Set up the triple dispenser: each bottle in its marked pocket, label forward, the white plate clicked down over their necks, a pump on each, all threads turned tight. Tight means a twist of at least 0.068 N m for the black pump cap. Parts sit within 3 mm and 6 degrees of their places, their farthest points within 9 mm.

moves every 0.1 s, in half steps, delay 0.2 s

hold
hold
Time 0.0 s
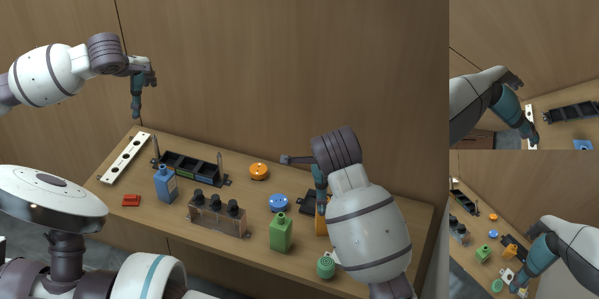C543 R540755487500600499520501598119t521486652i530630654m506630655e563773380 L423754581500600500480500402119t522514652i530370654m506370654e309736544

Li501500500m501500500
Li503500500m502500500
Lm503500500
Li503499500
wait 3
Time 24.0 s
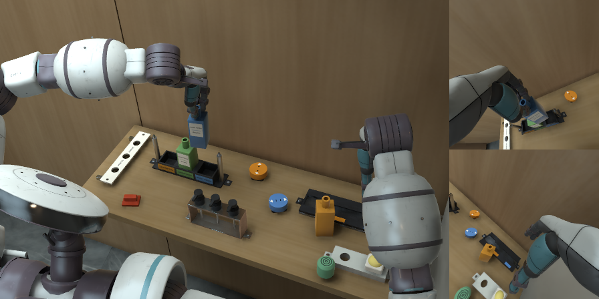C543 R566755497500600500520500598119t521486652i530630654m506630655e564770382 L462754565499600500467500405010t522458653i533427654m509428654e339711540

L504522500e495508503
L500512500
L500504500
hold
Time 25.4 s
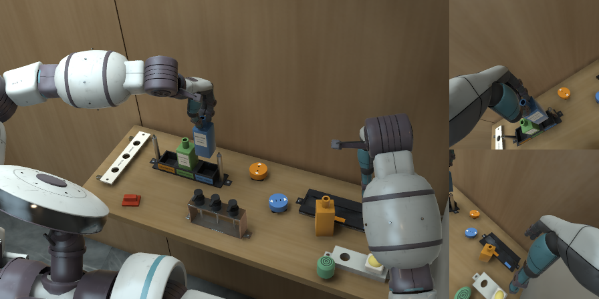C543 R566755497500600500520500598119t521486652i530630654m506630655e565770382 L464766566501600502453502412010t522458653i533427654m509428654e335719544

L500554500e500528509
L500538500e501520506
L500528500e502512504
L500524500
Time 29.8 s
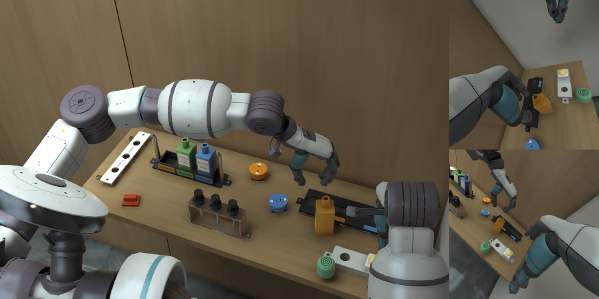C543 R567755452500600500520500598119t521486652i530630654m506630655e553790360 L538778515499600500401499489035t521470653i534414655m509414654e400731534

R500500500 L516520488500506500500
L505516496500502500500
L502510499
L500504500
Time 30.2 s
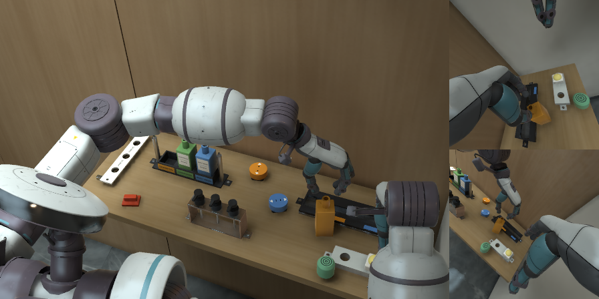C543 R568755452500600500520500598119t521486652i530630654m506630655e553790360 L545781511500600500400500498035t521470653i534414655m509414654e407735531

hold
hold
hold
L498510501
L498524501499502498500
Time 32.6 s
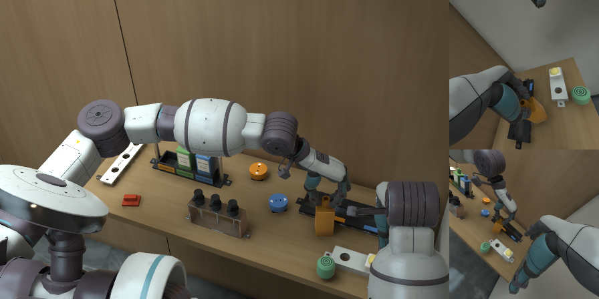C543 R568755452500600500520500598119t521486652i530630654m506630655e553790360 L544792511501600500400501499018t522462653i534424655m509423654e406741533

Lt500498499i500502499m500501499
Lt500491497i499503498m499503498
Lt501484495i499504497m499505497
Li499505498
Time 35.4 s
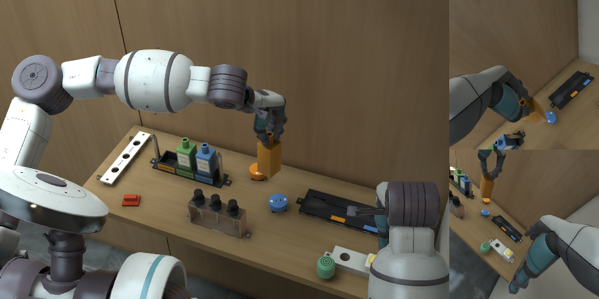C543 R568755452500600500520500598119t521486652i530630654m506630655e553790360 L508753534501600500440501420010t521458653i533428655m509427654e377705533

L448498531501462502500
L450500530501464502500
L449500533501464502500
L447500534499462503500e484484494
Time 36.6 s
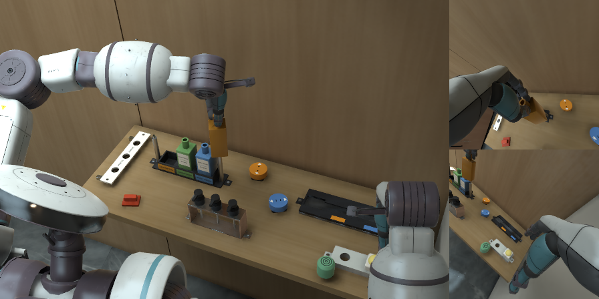C543 R568755452500600500520500598119t521486652i530630654m506630655e553790360 L474753555501600500520500402010t521458653i533428655m509427654e364700533

L449500533499464503500e487482491
L449498533501464502500e488486493
L448500531501462502500e488496499
L449500533500462500500e488502503
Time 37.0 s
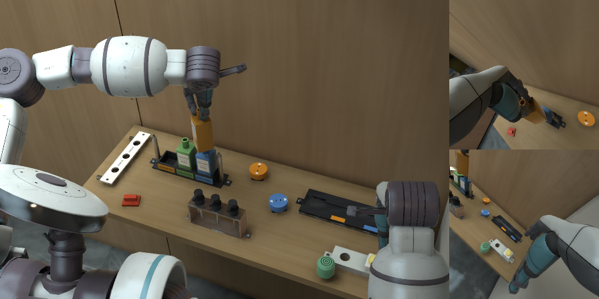C543 R568755452500600500520500598119t521486652i530630654m506630655e553790360 L463754562500600500547500411010t521458653i533428655m509427654e361698532

L450498535500462500500e488502503
L447500534499464503500e488504503
L449500533499464503500e488504503
L449500533500464500500e487496500
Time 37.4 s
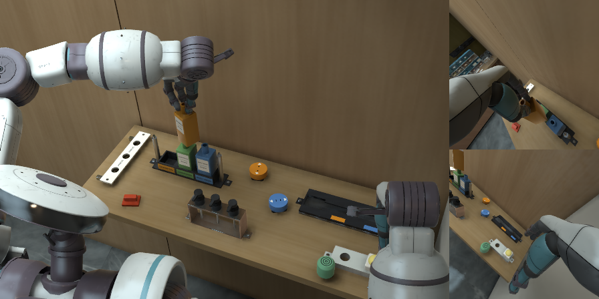C543 R568755452500600500520500598119t521486652i530630654m506630655e553790360 L452754569500600501570500428010t521458653i533428655m509427654e358698533

L453504531500466500500e490488494
L457506527501470502500e494486492
L466514523501474502500e498494496
L475520516501480502500e496502502
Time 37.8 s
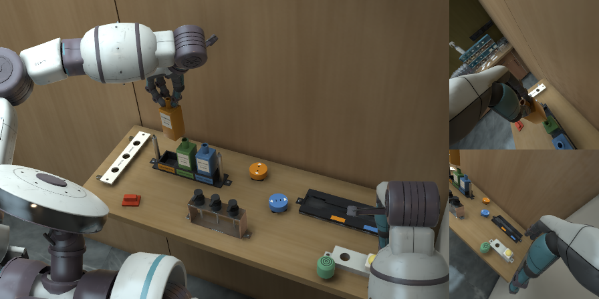C543 R568755452500600500520500598119t521486652i530630654m506630655e553790360 L441754576500600500586500449010t521458653i533428655m509427654e355697533

L485526510498488501500e496510506
L494522505
L496514502500498500500
hold
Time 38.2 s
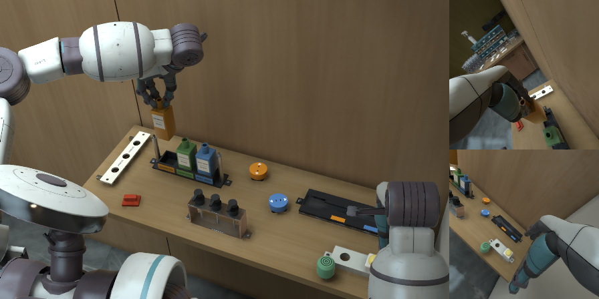C543 R568755452500600500520500598119t521486652i530630654m506630655e553790360 L435758580499600500593500463010t521458653i533428655m509427654e354697533

hold
hold
hold
hold
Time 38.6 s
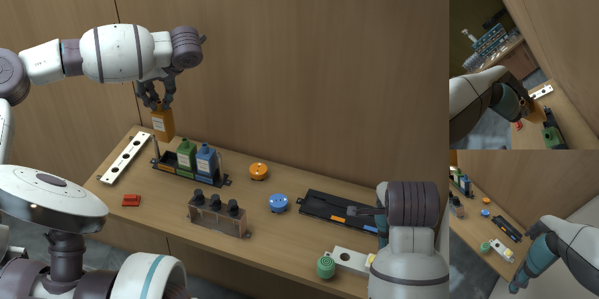C543 R568755452500600500520500598119t521486652i530630654m506630655e553790360 L434760580500600500593500464010t521458653i533428655m509427654e354698534

L503506501503500501500
L503516501505498502500
L504534498506498504500
L504550498506498504500
L502564499e508522512
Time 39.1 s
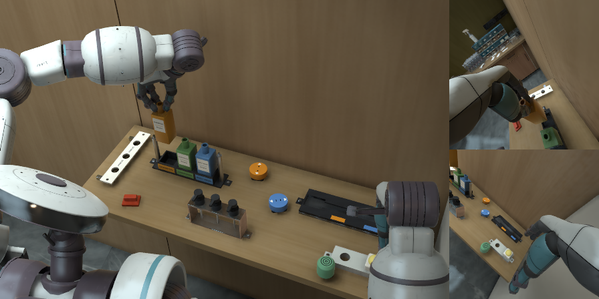C543 R568755452500600500520500598119t521486652i530630654m506630655e553790360 L435762580499600502594502465010t521458653i533428655m509427654e355699534

L501570502e502526514
L498562501500498500500e502526514
L500550500e503522512
L500536500
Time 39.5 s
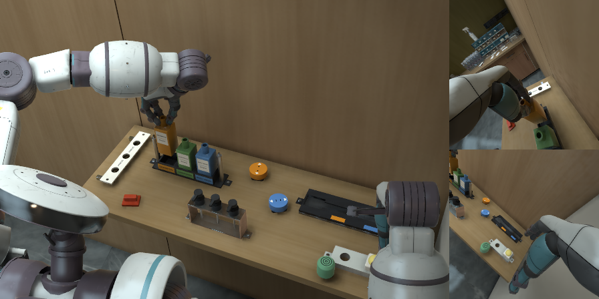C543 R568755452500600500520500598119t521486652i530630654m506630655e553790360 L435776580497600504594504465010t521458653i533428655m509427654e356703536

L500526500
L499524498
L499524498
L500526500
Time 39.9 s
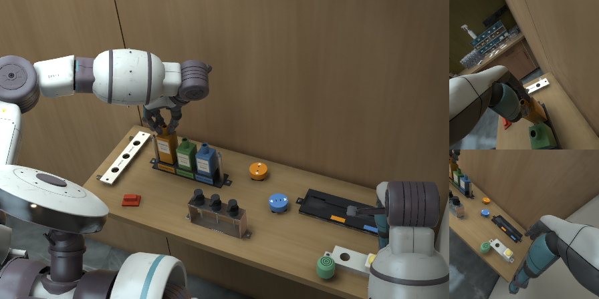C543 R568755452500600500520500598119t521486652i530630654m506630655e553790360 L435784580497600504594504466010t521458653i533428655m509427654e357708538

L501526502
L500522500
L500514500
L500506500
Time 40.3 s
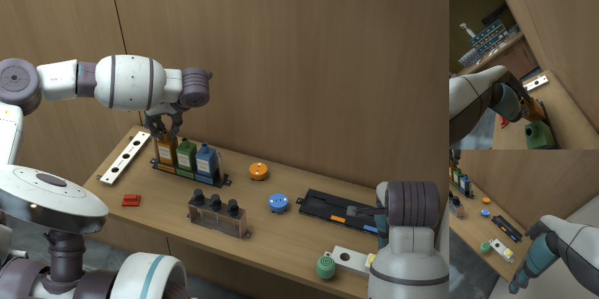C543 R568755452500600500520500598119t521486652i530630654m506630655e553790360 L435790580497600504594504466010t521458653i533428655m509427654e357711540

hold
hold
hold
hold
Lt501493498i500504498m499504498
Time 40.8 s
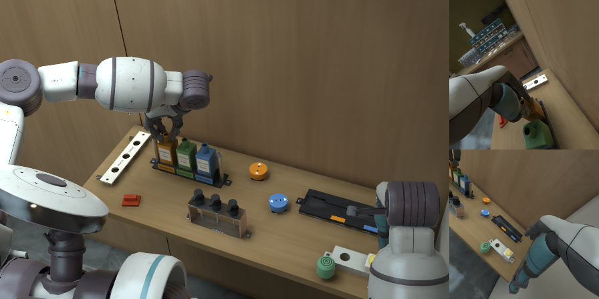C543 R568755452500600500520500598119t521486652i530630654m506630655e553790360 L435791580497600504594504466010t521458653i533428655m509427654e357712540

Lt499500500i500501500m500501500
Lt500501500i500499500m500499500
hold
Lt500500499i499499500m500499500
Lt500501500i500498500m500499500
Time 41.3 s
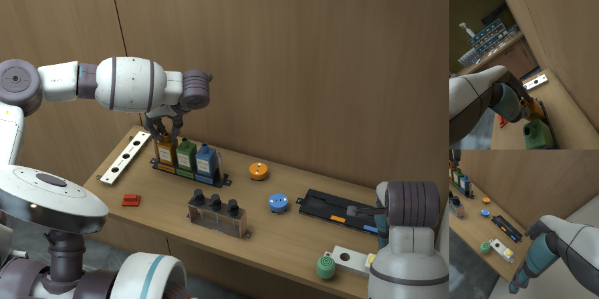C543 R568755452500600500520500598119t521486652i530630654m506630655e553790360 L435791580497600504594504466013t521460653i534427655m509426654e357712540

Lt500505500i500494500m500495500
Lt500510500i500488499m500490499
Lt500511500i500487499m500488499
Lt500511500i500488500m500488500
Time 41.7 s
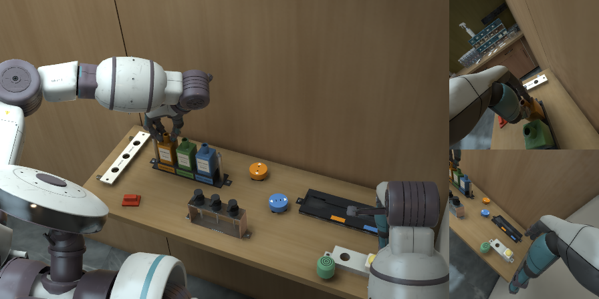C543 R568755452500600500520500598119t521486652i530630654m506630655e553790360 L435791580497600504594504466019t521463653i533423655m509423654e357712540

Lt500511501i500490501m500489501
Lt500511501i500490501m500490501
Lt500511500i500490500m500490500
Lt500506500
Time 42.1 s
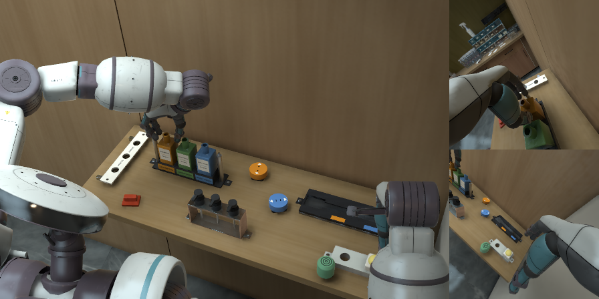C543 R568755452500600500520500598119t521486652i530630654m506630655e553790360 L435791580497600504594504466048t521476653i533408655m509408654e357712540

hold
Lm500499500
hold
hold
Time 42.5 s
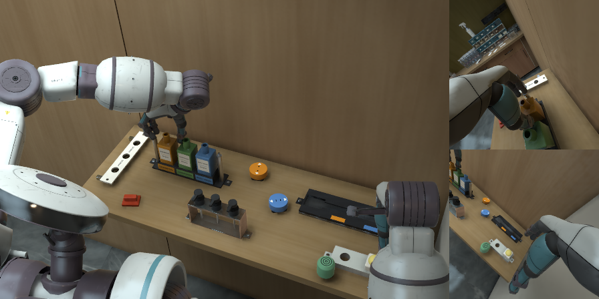C543 R568755452500600500520500598119t521486652i530630654m506630655e553790360 L435791580497600504594504466063t521484654i533401655m509400654e357712540

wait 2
L500494500
L500484500
L496464500e493478490
L488444503500502500500e483464484
L465442510
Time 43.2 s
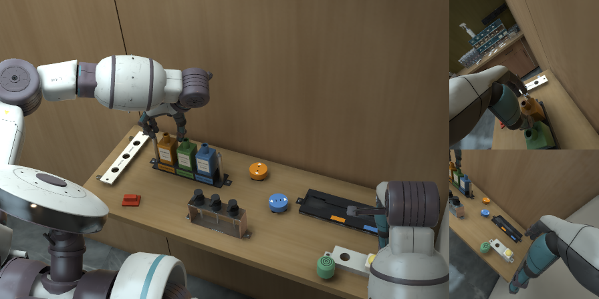C543 R568755452500600500520500598119t521486652i530630654m506630655e553790360 L435788580497600504594504466064t521484654i533400655m509400654e357711540

L431458517497504499500
L404480526495506498500
L393492531496506497500e395494494
L394504528496506497500e398498491
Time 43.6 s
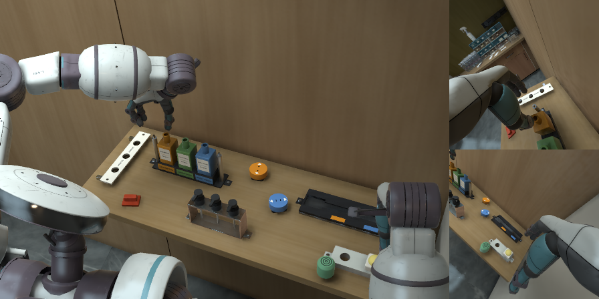C543 R568755452499600500520500598119t521486652i530630654m506630655e553790360 L425778583498600503593504463064t521484654i533400655m509400654e348705538

L399512526495506498500e404508493
L419538521496506500500e425524500
L450572515e458534509
L477596507e484542517
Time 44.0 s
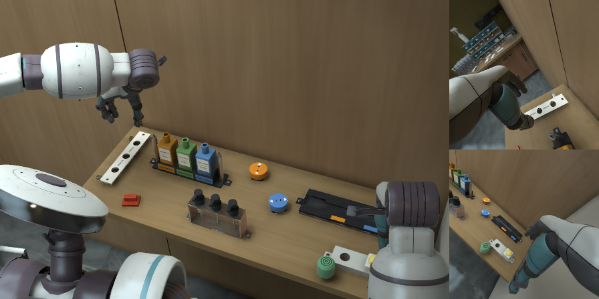C543 R568755452499600500520500598119t521486652i530630654m506630655e553790360 L402779588500600500591500459064t521484654i533400655m509400654e326705536

L495596503500500500500e500542520
L500586500e504538518
L502568499e507530514
L500548500
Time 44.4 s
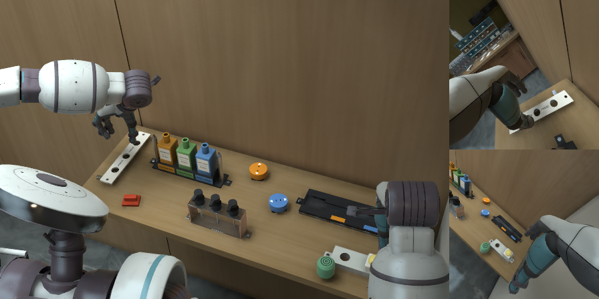C543 R568755452500600500520500598119t521486652i530630654m506630655e553790360 L398799590500600500591500458064t521484654i533400655m509400654e320714539

L500530500
L502518499
hold
L500500500
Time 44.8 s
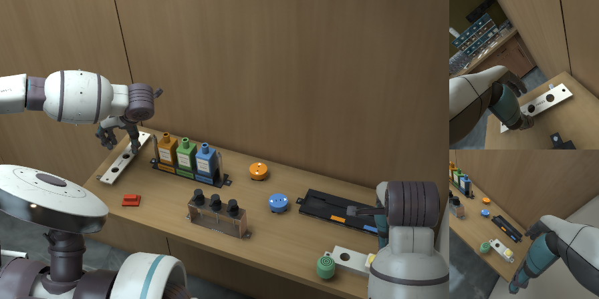C543 R568755452500600500520500598119t521486652i530630654m506630655e553790360 L398809590500600500591500458064t521484654i533400655m509400654e321719542

hold
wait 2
L500508500
L498518501
L498532501
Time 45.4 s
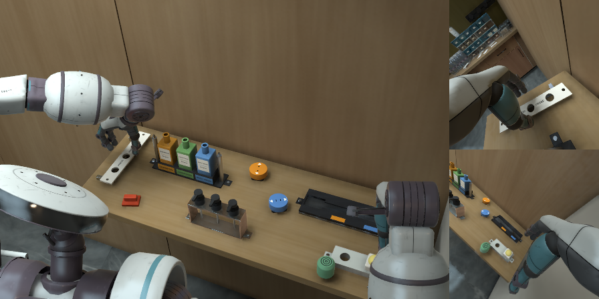C543 R568755452500600500520500598119t521486652i530630654m506630655e553790360 L398809590500600500591500458064t521484654i533400655m509400654e321720542

L498538501
L500532500
L500520500e508504503
hold
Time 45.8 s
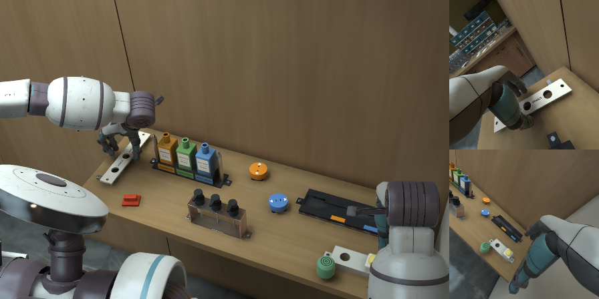C543 R568755452500600500520500598119t521486652i530630654m506630655e553790360 L397816590500600500591500458064t521484654i533400655m509400654e322723543

hold
hold
hold
hold
Lt500496499i500503500m500503500
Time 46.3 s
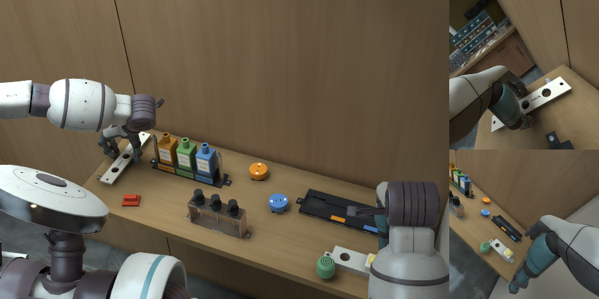C543 R568755452500600500520500598119t521486652i530630654m506630655e553790360 L398818590500600500591500458064t521484654i533400655m509400654e323723544

Lt500495499i500505500m500505500
Lt500495500
Lt500496500i500505500m500505500
Lt500497500i500505500m500505500
Lt500496500i500505500
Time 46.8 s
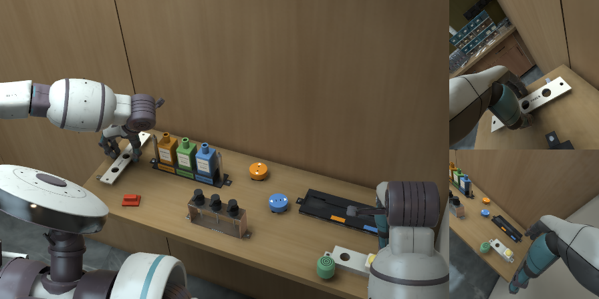C543 R568755452500600500520500598119t521486652i530630654m506630655e553790360 L398817590500600500591500458054t521479653i533404655m509404654e323723544

Li500505500m500505500
Lt500496500i500505500m500505500
Lt500496500i500505500
Lt500496500i500505500m500505500
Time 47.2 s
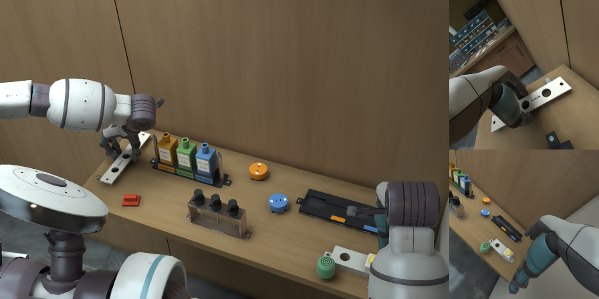C543 R568755452500600500520500598119t521486652i530630654m506630655e553790360 L398817590500600500591500458045t521475653i533411655m509410654e323723544

Lt500501500i500501500m500505500
Lt500495499i500503499m500502499
Lt501483497i499507498m499506498
Lt503471493i499512497m499510496
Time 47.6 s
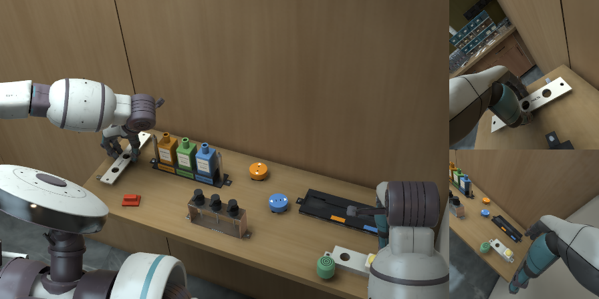C543 R568755452500600500520500598119t521486652i530630654m506630655e553790360 L398817590500600500591500458041t521475653i534414655m509414655e323723544

L500496500t503470492i499513497m499512496
L500486500t503470492i499515497m500514496
L500466500i498516496
L500442500
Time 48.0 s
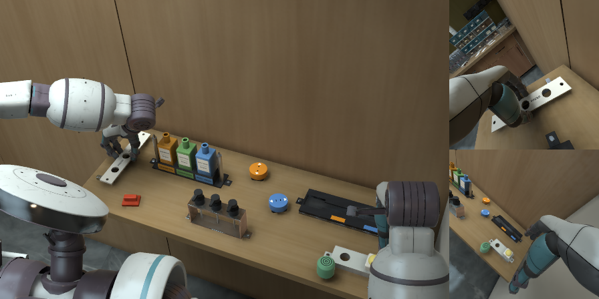C543 R568755452500600500520500598119t521486652i530630654m506630655e553790360 L398817590500600500591500458037t521471653i534414654m509414654e322723544

L500418500t502474492i498514496m499513495e490460483
L500404500t500491498i500506499m499507499e494450478
L502400499500502500500t498520508i502490504m500493505e493450477
L502438499t498517507i502494503m501495505
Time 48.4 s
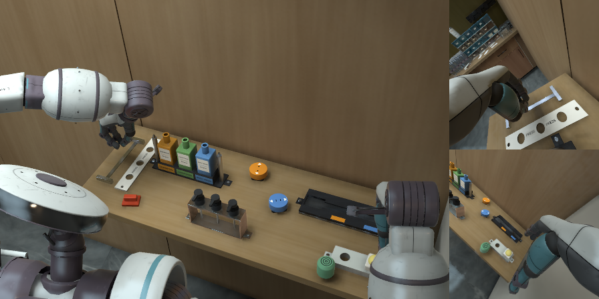C543 R568755452500600500520500598119t521486652i530630654m506630655e553790360 L398803590500600500591500458000t524444646i532429651m509429649e321718541

L502480499t498512506i501497503m501498504
Lt499498501
L501502502t500494500i500504500m500505500
Lt500493500i500506500m500506500
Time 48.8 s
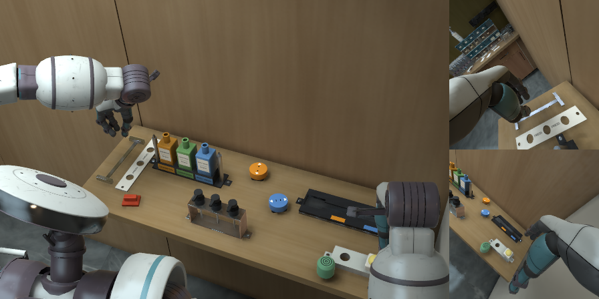C543 R568755452500600500520500598119t521486652i530630654m506630655e553790360 L398792590500600500590500457014t521459653i534424655m509426655e320711538

Li500506500m500506500
Lt500496500i500505500m500506500
Lt500497500i500504500
Lt499506502i500492503m499506496
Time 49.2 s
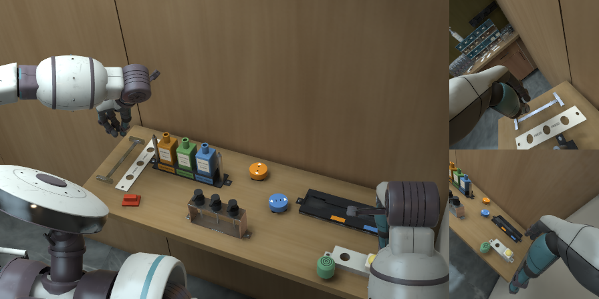C543 R568755452500600500520500598119t521486652i530630654m506630655e553790360 L398792590500600500590500457000t521452653i534430655m509433655e320711538

Lt499527504i500472505m498514479
Lt500544502i495458502m498516456
Lt501551498i488450495m500506448
Lt501537496m501499464
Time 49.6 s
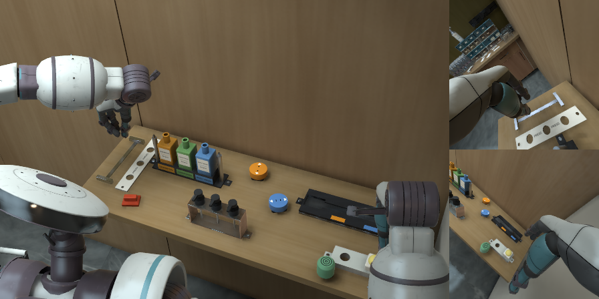C543 R568755452500600500520500598119t521486652i530630654m506630655e553790360 L398792590500600500590500457015t521465657i534414659m507445642e320711538

Lt500524495
Li497490497m501498495
Lm501498496
hold
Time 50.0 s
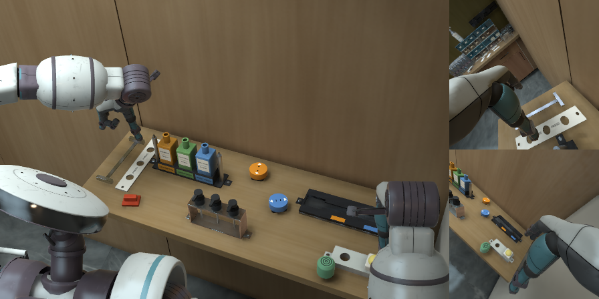C543 R568755452500600500520500598119t521486652i530630654m506630655e553790360 L398792590500600500590500457078t521510653i523375654m508448597e320711538

Lt500496501m500499498
L505504496t501492501i500503501
L510512489t500489501i499507502
L521526479500498500500t500489500i500510501
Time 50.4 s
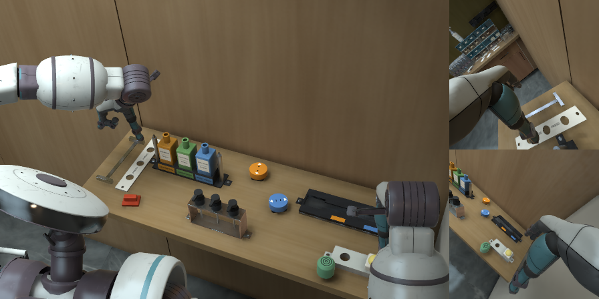C543 R568755452500600500520500598119t521486652i530630654m506630655e553790360 L398792590500600500590500457083t521511652i522371653m509446593e320711538

L530540470t500489500i500511501
L533550467500498500500t500489500i500511500
L532556469498498501500t500489500i500510500e531520514
L523558478t500490496i500511500e528520513
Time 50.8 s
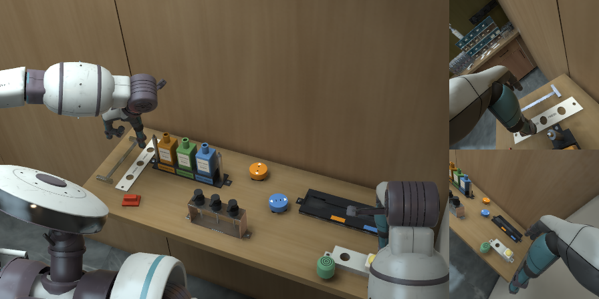C543 R568755452500600500520500598119t521486652i530630654m506630655e553790360 L403799585500600500591500458062t522497653i522383655m509446593e323714540

L514556487t501489489i500511495e521522512
L506546493t502489484i501511489
L501530497t502493486i502510484
L500514500t501495490i501504491
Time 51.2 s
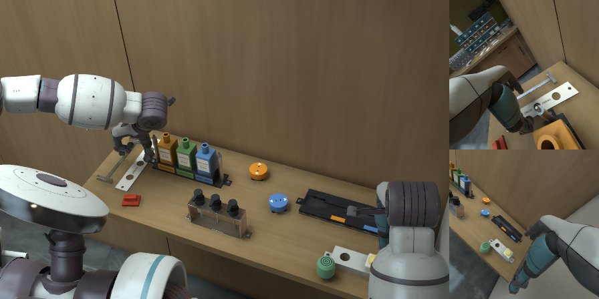C543 R568755452500600500520500598119t521486652i530630654m506630655e553790360 L407811580499600499591500459040t522483647i522398652m509446593e329718543

Li502503492
L500500500t500497497i499500502
Lt500501500i500499501
Lt500501502i500500499
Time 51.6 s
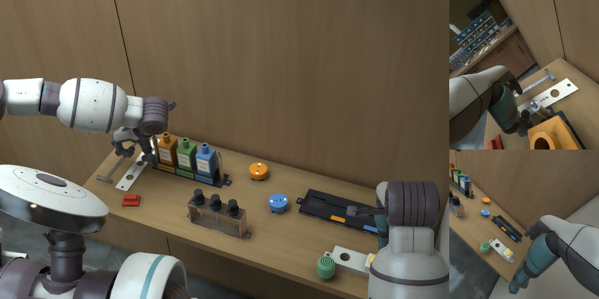C543 R568755452500600500520500598119t521486652i530630654m506630655e553790360 L407814580500600499591500459030t524476634i524406638m509446593e330721544

Lt500496501i501507496m500500498
Lt501489499i502513495m500501496
Lt501485497i502515495
Lt500504499i500496498m500500502
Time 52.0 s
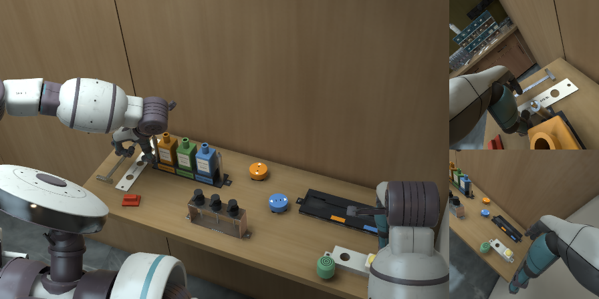C543 R568755452500600500520500598119t521486652i530630654m506630655e553790360 L407814580500600499591500459027t524475635i524409638m509446592e330721544

L500506500t500507500i499492500m500499503
L500516500500498500500t500511500i499489501
L499528498
L502536499
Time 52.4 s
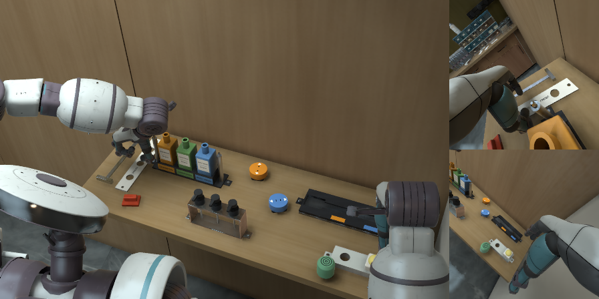C543 R568755452500600500520500598119t521486652i530630654m506630655e553790360 L407814580500600499591500459025t524473634i525410635m509446592e330721544

L502532499
L500522500502500499500
L500510500
hold
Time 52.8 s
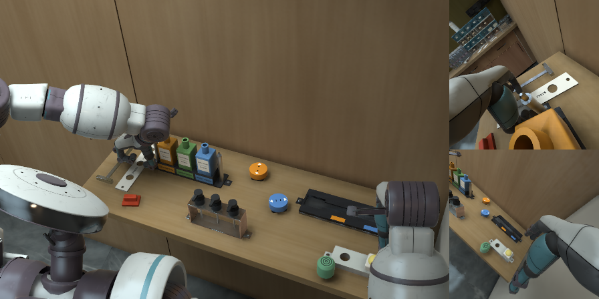C543 R568755452500600500520500598119t521486652i530630654m506630655e553790360 L408821580500600499592500460029t524476633i525407635m509446593e331725545

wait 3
L500502500
hold
L500504500
L500504500
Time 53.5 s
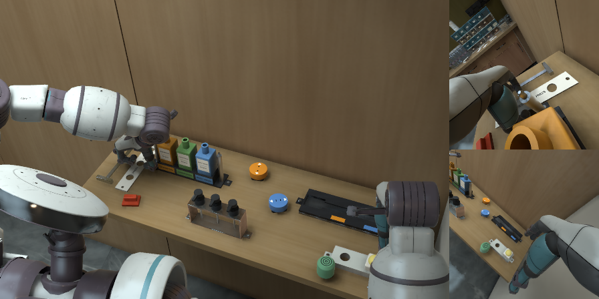C543 R568755452500600500520500598119t521486652i530630654m506630655e553790360 L408822580500600500592500460029t524476633i525407635m509446593e331726546

L500504500
L500504500
L500506500
hold
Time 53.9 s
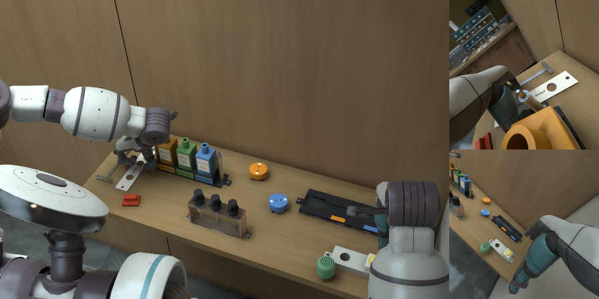C543 R568755452500600500520500598119t521486652i530630654m506630655e553790360 L408823580500600500592500460029t524476633i525407635m509446593e331726546

L500504500
L500504500
L500504500
hold
